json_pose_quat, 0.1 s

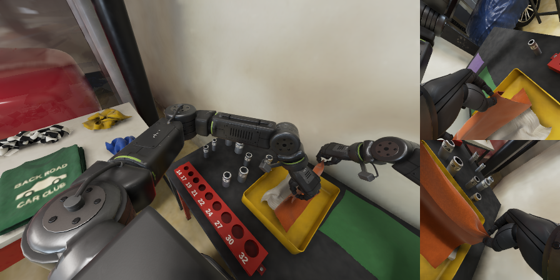R 650 -108 158, 25 -6 -97, 26 97 1, 0, tips 12 33 104, 14 47 105, 5 37 55, -9 35 48, -19 34 44. L 438 -50 179, 17 -5 -98, 26 96 -1, 0, tips 12 -34 103, 14 -45 104, 5 -38 53, -9 -36 47, -18 -35 43. Base. Head 36 44. Camera 121 48 600, 58 43 -69, 59 -81 0
{"right": {"position": [0.650, -0.108, 0.158], "rotation": [0.128, 0.131, 0.983, -0.014], "gripper": 0.000, "thumb": [0.012, 0.033, 0.104], "index": [0.014, 0.047, 0.105], "middle": [0.005, 0.037, 0.055], "ring": [-0.009, 0.035, 0.048], "little": [-0.019, 0.034, 0.044]}, "left": {"position": [0.438, -0.050, 0.179], "rotation": [0.087, 0.132, 0.987, -0.016], "gripper": 0.000, "thumb": [0.012, -0.034, 0.103], "index": [0.014, -0.045, 0.104], "middle": [0.005, -0.038, 0.053], "ring": [-0.009, -0.036, 0.047], "little": [-0.018, -0.035, 0.043]}, "base": [0.000, 0.000, 0.000], "head": [0.631, 0.762]}

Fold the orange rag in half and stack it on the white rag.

{"right": {"position": [0.655, -0.086, 0.137], "rotation": [0.130, 0.131, 0.983, -0.013], "thumb": [0.013, 0.039, 0.102], "index": [0.015, 0.041, 0.103], "little": [-0.018, 0.034, 0.044]}, "left": {"position": [0.444, -0.028, 0.158], "rotation": [0.086, 0.133, 0.987, -0.015], "thumb": [0.014, -0.045, 0.099], "index": [0.016, -0.034, 0.099]}}
